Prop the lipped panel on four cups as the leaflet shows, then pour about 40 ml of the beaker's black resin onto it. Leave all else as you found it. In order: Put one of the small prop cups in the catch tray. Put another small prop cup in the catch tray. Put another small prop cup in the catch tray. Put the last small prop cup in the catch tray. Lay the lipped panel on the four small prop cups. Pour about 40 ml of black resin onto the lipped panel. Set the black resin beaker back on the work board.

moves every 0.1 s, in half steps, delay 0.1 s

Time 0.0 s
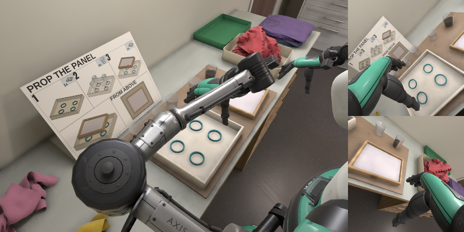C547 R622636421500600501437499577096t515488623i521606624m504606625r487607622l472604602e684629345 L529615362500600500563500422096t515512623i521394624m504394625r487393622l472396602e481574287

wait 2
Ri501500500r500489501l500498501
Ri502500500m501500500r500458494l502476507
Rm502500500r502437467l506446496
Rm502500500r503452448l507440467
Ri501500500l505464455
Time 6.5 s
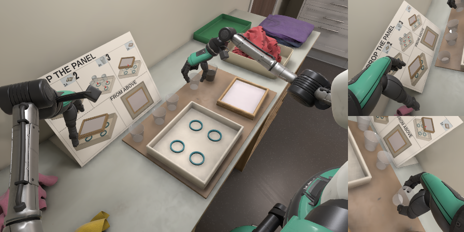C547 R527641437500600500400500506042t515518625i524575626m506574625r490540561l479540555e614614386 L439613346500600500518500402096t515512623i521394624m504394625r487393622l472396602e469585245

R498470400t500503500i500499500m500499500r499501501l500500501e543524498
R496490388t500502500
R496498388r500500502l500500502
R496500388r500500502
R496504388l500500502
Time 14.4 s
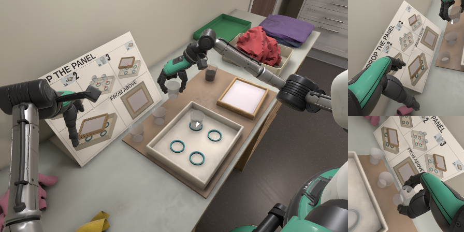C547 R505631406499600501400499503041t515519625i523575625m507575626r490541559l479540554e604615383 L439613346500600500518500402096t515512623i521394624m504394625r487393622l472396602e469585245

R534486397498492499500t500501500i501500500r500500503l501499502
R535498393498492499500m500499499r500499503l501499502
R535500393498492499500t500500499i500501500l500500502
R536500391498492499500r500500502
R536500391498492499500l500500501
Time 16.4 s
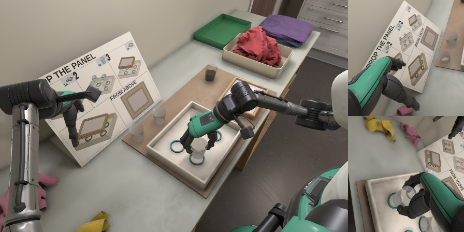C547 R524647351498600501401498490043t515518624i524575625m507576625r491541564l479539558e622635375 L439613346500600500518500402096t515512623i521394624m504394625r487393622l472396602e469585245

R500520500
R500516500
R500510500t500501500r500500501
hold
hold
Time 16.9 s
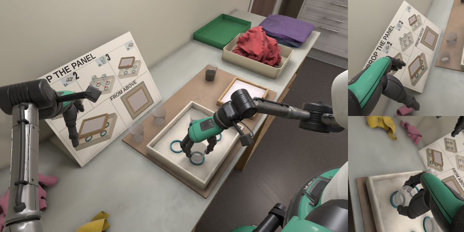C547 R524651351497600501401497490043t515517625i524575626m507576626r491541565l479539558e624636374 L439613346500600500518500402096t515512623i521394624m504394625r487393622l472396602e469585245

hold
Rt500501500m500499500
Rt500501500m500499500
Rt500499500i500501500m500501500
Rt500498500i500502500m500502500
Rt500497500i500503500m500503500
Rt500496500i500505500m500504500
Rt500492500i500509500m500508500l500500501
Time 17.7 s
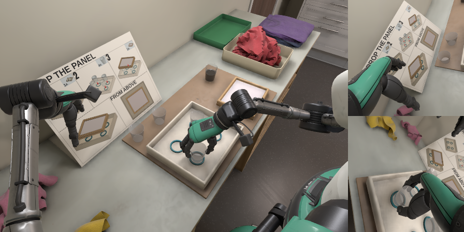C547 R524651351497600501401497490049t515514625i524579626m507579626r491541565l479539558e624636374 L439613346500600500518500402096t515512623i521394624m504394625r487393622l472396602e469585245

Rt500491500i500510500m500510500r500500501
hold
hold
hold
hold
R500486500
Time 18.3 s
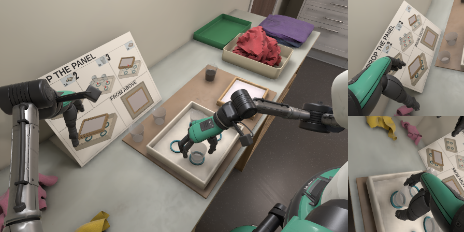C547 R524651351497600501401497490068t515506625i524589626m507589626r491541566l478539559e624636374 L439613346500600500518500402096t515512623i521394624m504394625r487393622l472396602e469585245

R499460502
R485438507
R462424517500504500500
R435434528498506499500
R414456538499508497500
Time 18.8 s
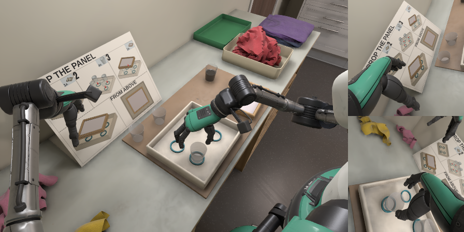C547 R516637354497600501400498492068t515506625i524589626m507589626r491541566l478539559e612630377 L440613346500600500518500402096t515512623i521394624m504394625r487393622l472396602e469585245

R400480543499508497500
R396494545500508500500
R396500545500508500500
R397502548500510500500
R398504546502510501500
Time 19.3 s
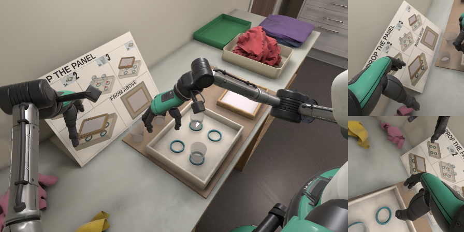C547 R490634365500600500400500499068t515506625i524589626m507589626r491541566l478539559e591620373 L439613346500600500518500402096t515512623i521394624m504394625r487393622l472396602e469585245

R399510545502510501500
R417518536e442454475
R447526524502504501500e467466487
R473526515e488482497
R490514508501502503500
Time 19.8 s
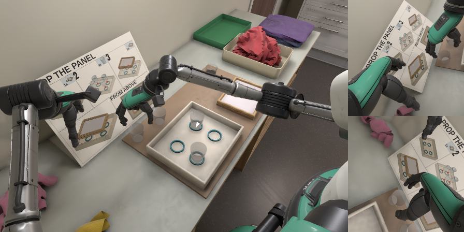C547 R473639373501600500400501504068t515506625i524589626m507589626r491541566l478539559e578610368 L439613346500600500518500402096t515512623i521394624m504394625r487393622l472396602e469585245

R498504503501502503500
hold
hold
R498516499
R498534499
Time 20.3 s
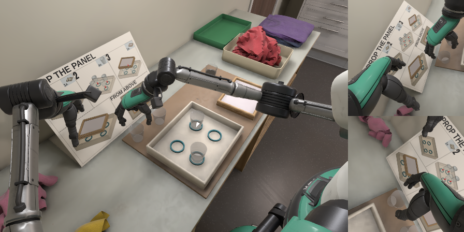C547 R472640373500600500400500505068t515506625i524589626m507589626r491541566l478539559e578611368 L439613346500600500518500402096t515512623i521394624m504394625r487393622l472396602e469585245

R499544497
R499540497502502501500
R501536498
R500532500
R500520500
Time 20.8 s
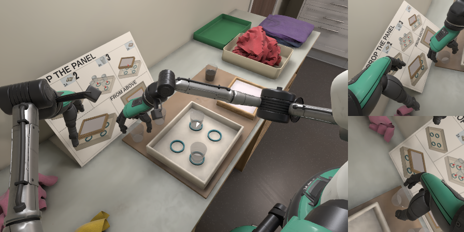C547 R472650373500600501400500506068t515506625i524589626m507589626r491541566l478539559e579615367 L439613346500600500518500402096t515512623i521394624m504394625r487393622l472396602e469585245

hold
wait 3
Rt500502500i500499500m500497500
Rt500508500i500493500m500492500
Rt500511500i500490500m500488500
Rt500510500i500490500m500495500
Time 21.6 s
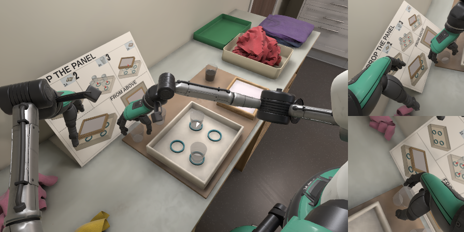C547 R472651373500600501400500506058t515510625i524584626m507583626r491541566l478539559e579616366 L439613346500600500518500402096t515512623i521394624m504394625r487393622l472396602e469585245

Rt500503500i500496500m500495500
Rt500502500i500497500
Rt500503499i500497499m500495499
Rt501511498i500494499m500493498r499500497l501500498
R500496500t501515498i499493499m499492498
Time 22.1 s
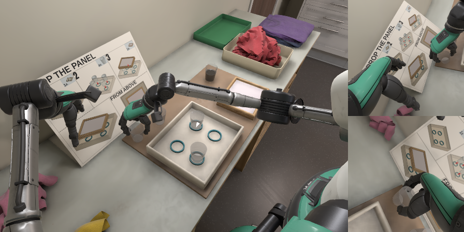C547 R472651373500600501400500506044t515517624i524576625m507576625r490541566l478539559e579616366 L439613346500600500518500402096t515512623i521394624m504394625r487393622l472396602e469585245

R500476500t501511498i499495499m499494498r500500497l501500497
R503452499t500509499m500494499r500500497
R518430495t500505499i500496499m500495499l500500498
R537424489t500504500i500498500m500497500r500500497l500500498
R566444482t500503500r500501498l500501498
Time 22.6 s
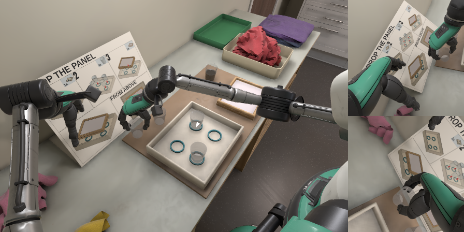C547 R474641372499600501400499506041t515518624i523574625m506575625r490540561l479540555e581613370 L439613346500600500518500402096t515512623i521394624m504394625r487393622l472396602e469585245

R590472475t500502500i500499501m500498500l500501499e570526543
R602492471r500501501l500500501
R604500469t500502500i500499500m500499500r500500502l500499502
R598512470t500501500r500500503l501499503
R587524472i500500499
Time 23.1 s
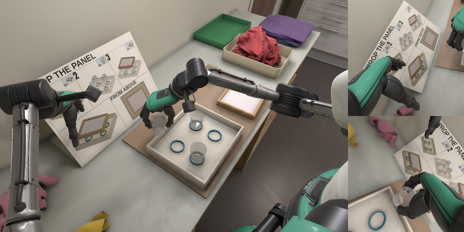C547 R497635366499600501400498506043t515517625i524574626m506575626r490541561l478540555e600621379 L439613346500600500518500402096t515512623i521394624m504394625r487393622l472396602e469585245

R558536482r500500502
R528540490l500500501
R509530497r500499501l500500501
hold
Rr500500501l500500501
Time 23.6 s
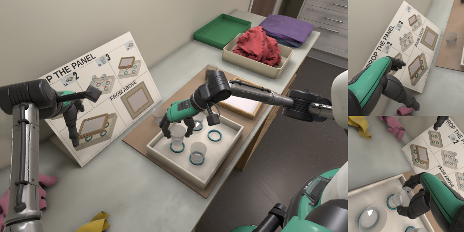C547 R507643363499600501400499506044t515516625i524575625m506575626r490541564l479539558e608626379 L439613346500600500518500402096t515512623i521394624m504394625r487393622l472396602e469585245

Rt500501500
R501502498
R500512500503500499500
R500524500506500499500t500503499
R502526501
R503522499503500499500i500499500r500500499l500500499
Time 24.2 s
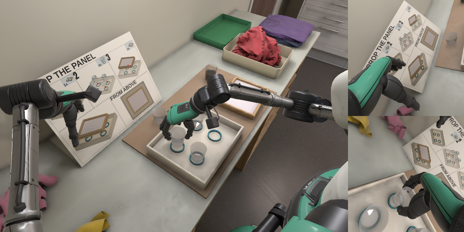C547 R507646363500600503400500506044t515516624i524575625m506575626r490541564l479539558e609627378 L439613346500600500518500402096t515512623i521394624m504394625r487393622l472396602e469585245

R503516499t500504500
R501514498i500498500m500498499r500500498l500500498
R500508500t500505500
Rt500503500r500500498l501501499
Ri500499500
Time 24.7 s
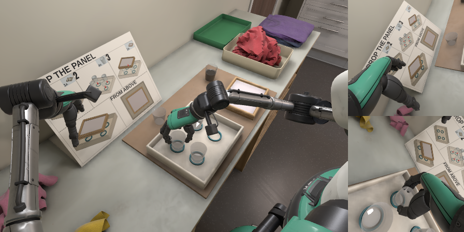C547 R507650363500600504400500506043t515517624i524575625m506575625r490541562l479540556e610628378 L439613346500600500518500402096t515512623i521394624m504394625r487393622l472396602e469585245

Rt500502500r499500500
Rt500501500m500499500r500500501
Ri500499500
Rt500499500i500501500m500501500r501500500
Ri500502500m500502500r500500499
Rt500498500i500503500m500502500
Rt500497500i500503500m500503500
Rt500494500i500506500m500506500r500500501l500499501
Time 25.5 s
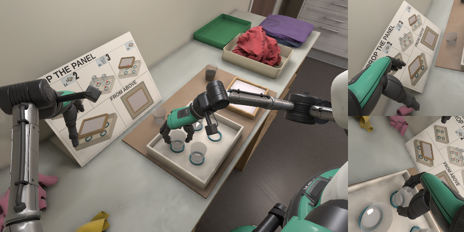C547 R507650363500600504400500506047t515515624i524577625m506577625r490541562l479540556e610628378 L439613346500600500518500402096t515512623i521394624m504394625r487393622l472396602e469585245

Rt500491500i500510500m500511500r500500502l500500502
Ri500509500l500500502
Rm500505500r500500502l500500502
Rr500500502
hold
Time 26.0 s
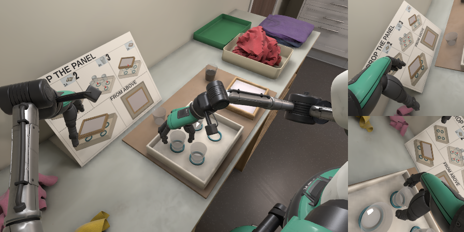C547 R507650363500600504400500506068t515505624i524588625m506588625r491541565l479540559e610628378 L439613346500600500518500402096t515512623i521394624m504394625r487393622l472396602e469585245

R500496500l500499501
R500478500
R499456502
R494434513
R484428530r500500501
R470444555498498499500
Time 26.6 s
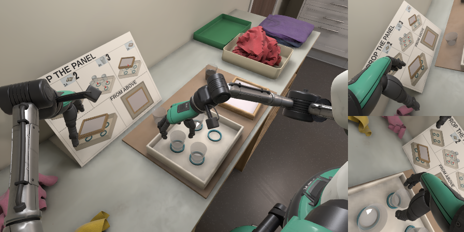C547 R506640364500600504400500506068t515505624i524588625m506588625r491541565l478539560e606623380 L439613346500600500518500402096t515512623i521394624m504394625r487393622l472396602e469585245

R459472574496498499500
R455492588
R453498589497500501500
R454504585
R460512577499500502500
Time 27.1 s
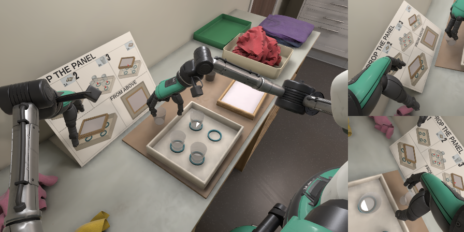C547 R496635384501600501400501505068t515505624i524588625m506588625r491541566l478539560e596616379 L439613346500600500518500402096t515512623i521394624m504394625r487393622l472396602e469585245

R473524554
R485528529
R495520511
R501508503
hold
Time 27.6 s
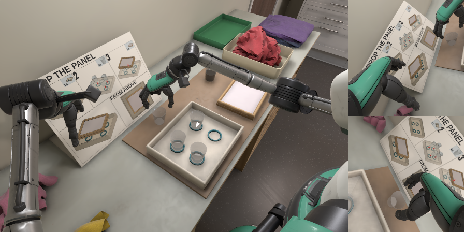C547 R490639394501600500400501504068t515505624i524588625m506588625r491541566l478539560e593614378 L439613346500600500518500402096t515512623i521394624m504394625r487393622l472396602e469585245

hold
R500518500499500502500
R501534498499502502500
R501542498e511514498
R501538498
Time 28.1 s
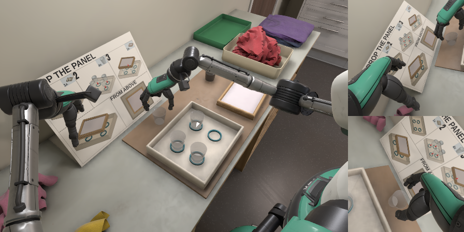C547 R490644394500600500400500505068t515505624i524588625m506588625r491541566l478539560e595617378 L439613346500600500518500402096t515512623i521394624m504394625r487393622l472396602e469585245

R501536498
R500532500
R500518500
hold
hold
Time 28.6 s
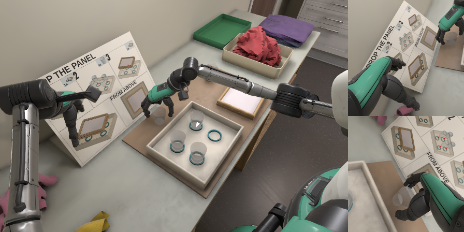C547 R490651394500600500400500505068t515505624i524588625m506588625r491541566l478539560e595619377 L439613346500600500518500402096t515512623i521394624m504394625r487393622l472396602e469585245

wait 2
R500500500t500503500i500496500m500497500
Rt500508500i500491500m500492500
Rt500512500i500489500m500488500
Ri500495500m500495500
Rt500503500i500496500m500495500
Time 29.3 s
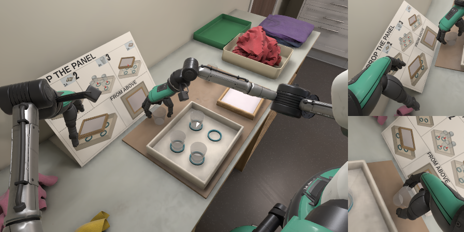C547 R490651394500600500400500505049t515514625i524578625m506579626r491541566l478539560e595619377 L439613346500600500518500402096t515512623i521394624m504394625r487393622l472396602e469585245

Rt500498500i500499500m500499500
Rt501504499i500497500m500496499r500500499l500500499
Rt501512498i499494499m500493498r499500497l501500497
R500494500t501518497i499491499m500491498
R500474500t501514498i499492499r500500497l501501497
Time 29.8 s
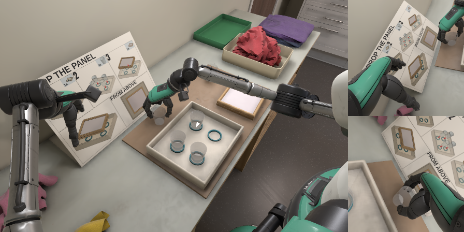C547 R490651394500600500400500505042t515518624i524575625m506575625r490541564l479539558e595619377 L439613346500600500518500402096t515512623i521394624m504394625r487393622l472396602e469585245

R501446498t500511499i500494500m500494499r500500497l501501497
R511418495t500507499i500496499m500496499
R526406491500498500500t500505500i500497500m500497500r500500497l500500498
R554416481500494500500t500503500i500498500m500498500l500500498
R577436473500492500500t500502500i500499500r500501498l500501499
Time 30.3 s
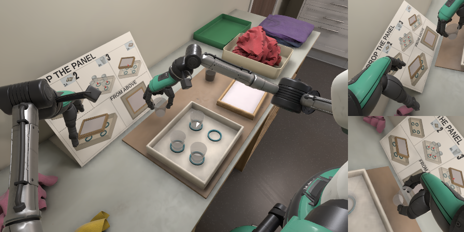C547 R494635392499600500400499504041t515518624i524574625m506574625r490540560l479540554e598614381 L439613346500600500518500402096t515512623i521394624m504394625r487393622l472396602e469585245

R596464466498492499500m500499500r500501500l500501501
R604484462498492499500t500502500r500501502l500500502
R608498460498490499500t500501500i500499500r500500503l500499502e596522515
R608502460498490499500l500499502
R606508461497490498500r500499502
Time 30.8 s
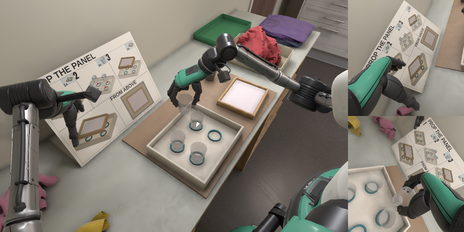C547 R519628383498600501400498497043t515516625i524575625m506575626r490541561l478540555e621619385 L439613346500600500518500402096t515512623i521394624m504394625r487393622l472396602e469585245

R602518461497492498500i499500500m500499500l501500502
R589540466499492497500r500500502
R570560473499494497500t501501500
R543568483l500500501
R517558492498498499500
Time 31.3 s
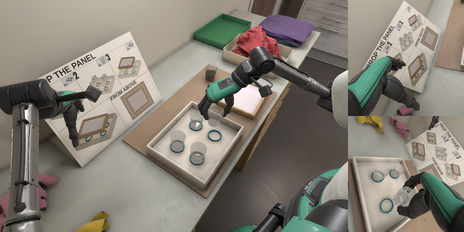C547 R541637375499600500400499491044t515516625i523575626m506575626r490541564l479539558e643623382 L440613346500600500518500402096t515512623i521394624m504394625r487393622l472396602e469585245

R504534498t500501500
R500512500
Rt499501500
R500500500
R500502500
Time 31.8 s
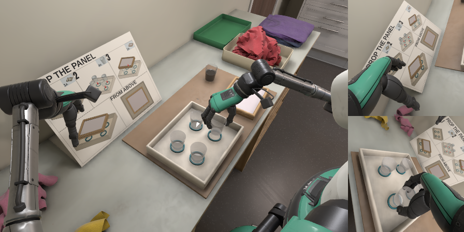C547 R542643374500600500400499490044t515516625i523575626m506575626r490541564l479539558e645625381 L439613346500600500518500402096t515512623i521394624m504394625r487393622l472396602e469585245

R497512501498500499500r500500501
R496524502
R496526502
R500520500
R500516500
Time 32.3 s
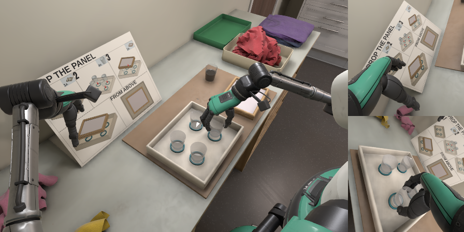C547 R541648375500600499400500490045t515515625i523575626m506575626r490541565l479539558e645626380 L439613346500600500518500402096t515512623i521394624m504394625r487393622l472396602e469585245

R500514500
hold
hold
Rt501502500
hold
